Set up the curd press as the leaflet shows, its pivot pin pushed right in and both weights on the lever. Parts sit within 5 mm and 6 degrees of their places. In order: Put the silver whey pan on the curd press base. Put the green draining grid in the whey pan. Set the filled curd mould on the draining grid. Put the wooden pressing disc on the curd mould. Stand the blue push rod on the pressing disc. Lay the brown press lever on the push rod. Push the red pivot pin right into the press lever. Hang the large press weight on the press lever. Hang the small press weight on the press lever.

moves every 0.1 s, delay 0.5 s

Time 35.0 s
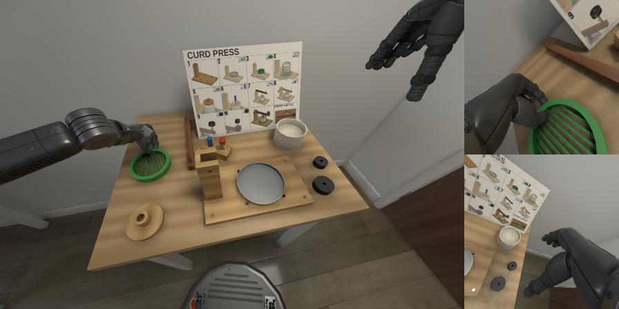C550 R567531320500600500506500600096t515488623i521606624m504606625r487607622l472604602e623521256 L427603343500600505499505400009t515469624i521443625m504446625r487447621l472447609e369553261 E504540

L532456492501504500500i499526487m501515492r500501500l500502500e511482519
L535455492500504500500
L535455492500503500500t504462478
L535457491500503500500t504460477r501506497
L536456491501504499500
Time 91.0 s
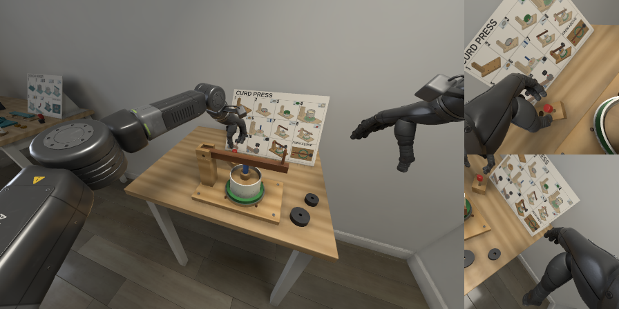C536 R588556332500600500490500600096t515478618i521615619m504615620r487616617l472613596e631541249 L501583384500600499435499424038t515479625i524427626m506427625r490460566l479461560e440542304 E502526

L500502498
L500507498t500496500i500505500m500503500
L500514498t500491500i500510500m500509500
L499518499t500487500i500514500m500512500
L499516499t500489500i499507500m500512500
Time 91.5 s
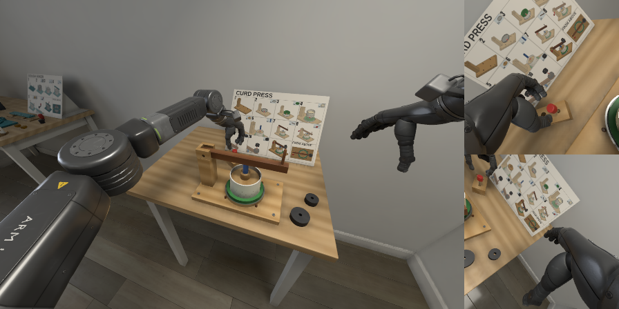C536 R588556332500600500490500600096t515478618i521615619m504615620r487616617l472613596e631541249 L500586387500600500433500426038t515479625i524427626m506427625r490460566l479461560e442544304 E502526

L499508499t500495500i499506500m500506500
L500503498t501496499i499504499m500502499
Lt501487495i499509497m499505497r500500498l500500498
Lt502478491i498512495m499508495r500500497
Lt503477491m499509495l501500497
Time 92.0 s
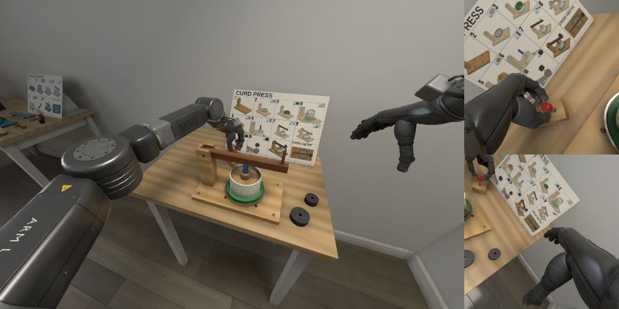C536 R588556332500600500490500600096t515478618i521615619m504615620r487616617l472613596e631541249 L500593387500600500433500426016t515469625i524439626m507438626r490460566l479461560e440548305 E502526

Lt503477491i498512495m500509496r500500497
Lr500500497l501499498
Ll500500498
L498498499r500500497l500500498e501496499
L499495499
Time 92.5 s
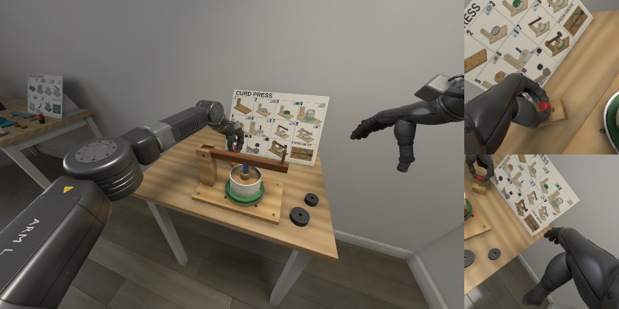C536 R588556332500600500490500600096t515478618i521615619m504615620r487616617l472613596e631541249 L501594387500600500433500426013t514467624i524441626m506439624r490460564l479460558e440548305 E502526

L499489499r500499497l500499498
L500481498
L498475496502500500500
L497471494503500499500m499510496r500499498l500499498
L494469490506500498500
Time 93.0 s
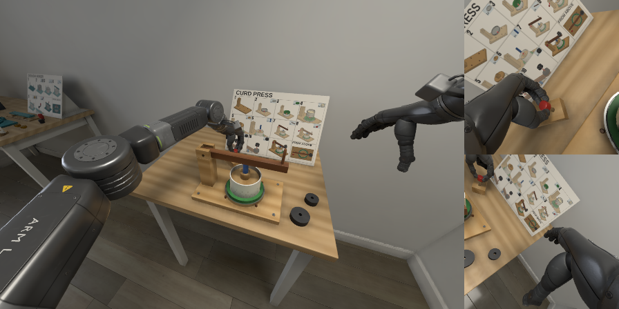C536 R588556332500600500490500600096t515478618i521615619m504615620r487616617l472613596e631541249 L501593387500600500433500426012t515467624i525441625m506439625r490460560l479460554e440547305 E502526

L491468483510501497500
L487468477514501496500r499499499e452477487
L485468473516501495500
L484468471517502495500
L485469470517502495500
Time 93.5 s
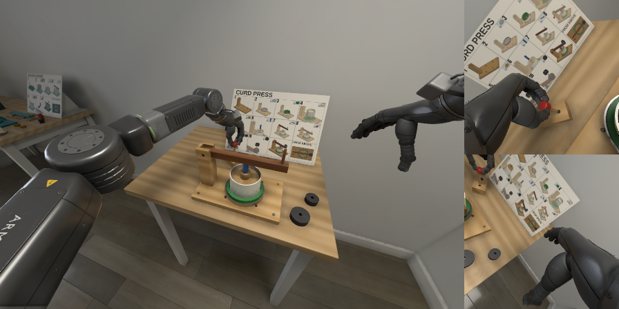C536 R588556331500600500490500600096t515478618i521615619m504615620r487616617l472613596e631541249 L500582385501600503433503426012t515467624i525441625m506439625r490459557l478459552e439542304 E502526

L485472470517502496500
L485475470517502496500
L484480470517502495500
L484485471518502495500
L484489471518502495500
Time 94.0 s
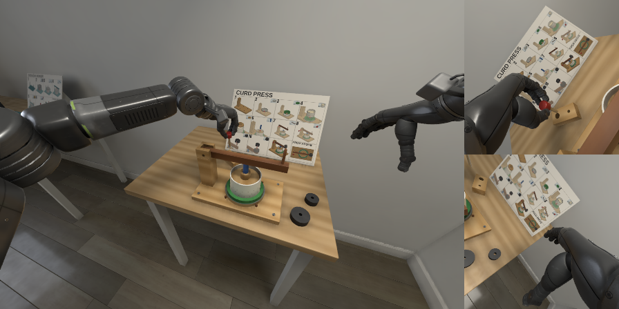C536 R588556332500600500490500600096t515478618i521615619m504615620r487616617l472613596e631541249 L493564373509594533432530433012t514467624i525441625m505439625r490458556l478458551e410530293 E502526

L485492472518502495500
L485494472518502495500
L485496472518502496500e474528481
L484499473518501496500i497513495r500499500
L484503473518502495500
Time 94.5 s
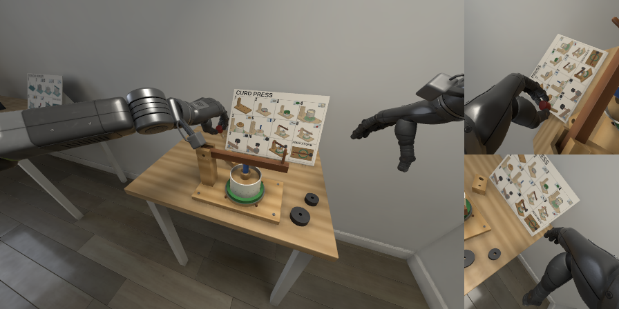C536 R588556332500600500490500600096t515478618i521615619m504615620r487616617l472613596e631541249 L486554359517578561434555449012t514467624i525441625m505439625r490458556l478458551e391533282 E502526

L484507473518502495500
L485509474518501495500
L485512474518501496500
L485515474518502496500
L486520475518502496500e489528472
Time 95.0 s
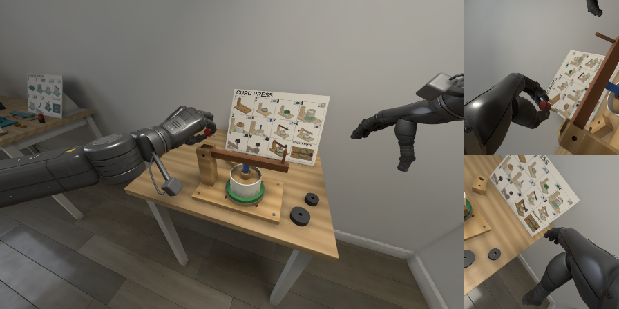C536 R588556332500600500490500600096t515478618i521615619m504615620r487616617l472613596e631541249 L480552347524555580438572469012t514467624i525441625m505439625r490457556l478458551e380546274 E502526

L487525477516501496500e493526475
L489529480515501496500e496527478
L492531487513501497500
L495529495511501497500
L500520504507501498500
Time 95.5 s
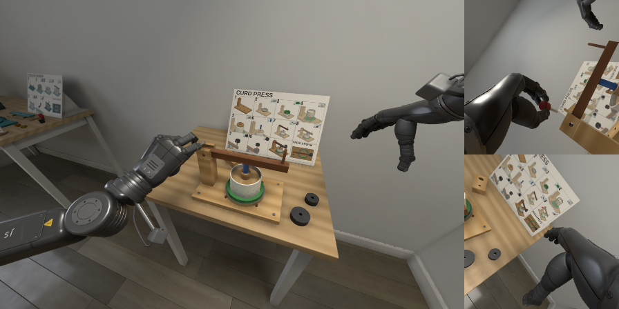C536 R588556332500600500490500600096t515478618i521615619m504615620r487616617l472613596e631541249 L472559332530522593444583499012t514467624i525441625m505439625r490457556l478458551e370568257 E502526

L503511509504501499500
L503503509502500500500
L502500506
hold
hold
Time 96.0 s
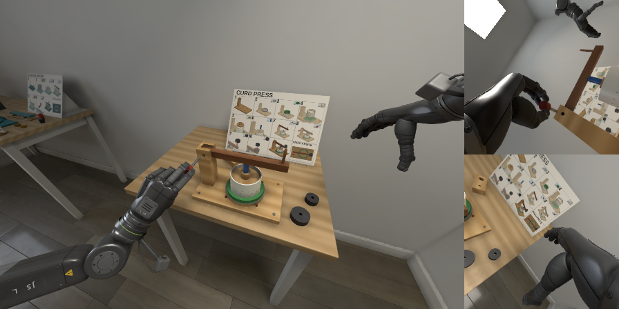C536 R588556332500600500490500600096t515478618i521615619m504615620r487616617l472613596e631541250 L468572327533501594449584517012t514467624i525441625m505439625r490457556l478458551e370579251 E502526

hold
L499499500
L499499500500501500500
L499499501501501500500
L500499502501501500500t503479492i496514495
L501499503
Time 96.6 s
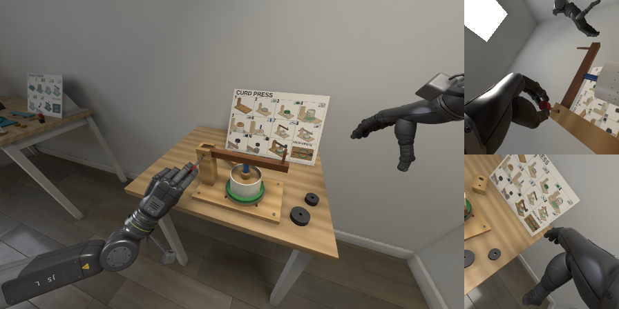C536 R588556332500600500490500600096t515478618i521615619m504615620r487616617l472613596e631541249 L469573330533499594449584518012t514467624i525441625m505439625r490457556l478458551e372581254 E502526

L502499505500501500500
L502499506
L502499506
L501499504
L501499503
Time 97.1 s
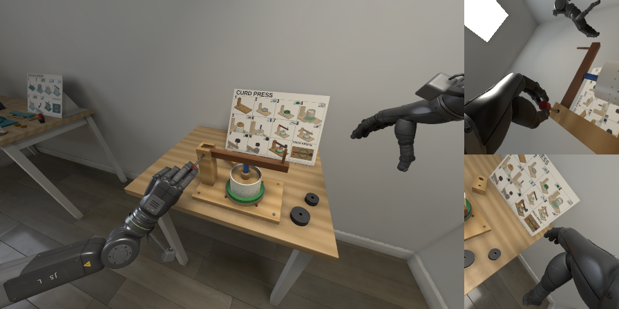C536 R588556332500600500490500600096t515478618i521615619m504615620r487616617l472613596e631541249 L469573332534499594449584520012t514467624i523440626m505439625r490457556l478458551e372581254 E502526

L500499503
hold
hold
hold
L500499503t504469486i497519492m500514493
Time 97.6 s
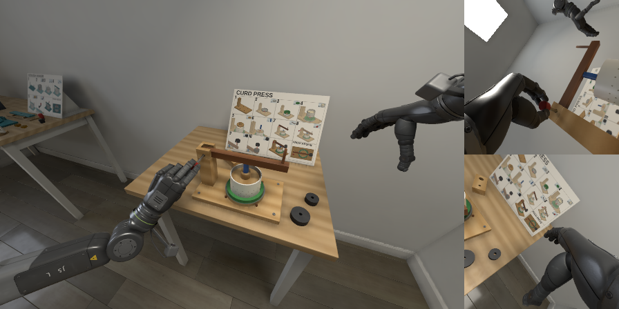C536 R588556332500600500490500600096t515478618i521615619m504615620r487616617l472613596e631541250 L471573334535499594449584520012t514467624i523440626m505439625r490457556l478458551e373582256 E502526

L501499505t504466484i497521491m500516492
L503499509
L504499513
L505499516t505467484
L505499517t505470487i495517493m500515493
L505499516t505472488i495516493m500514493
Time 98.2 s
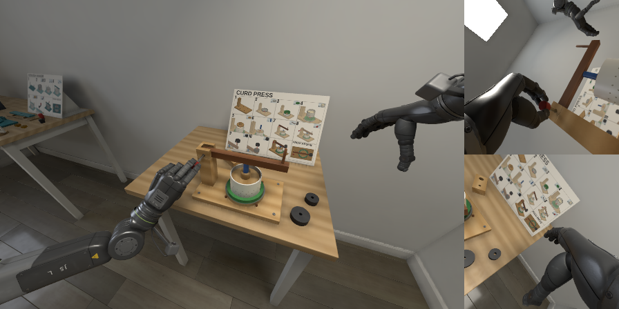C536 R588556332500600500490500600096t515478618i521615619m504615620r487616617l472613596e631541250 L471573335535499594449584520012t514467624i524441625m505439625r490457556l478458551e374582257 E502526

L505499516t505474489i495515493
L504499514t505475490i496515494m499512494
L503499512t505476491i497514494m499512495
L502499508
L501499507t506474490i496515494m500512495
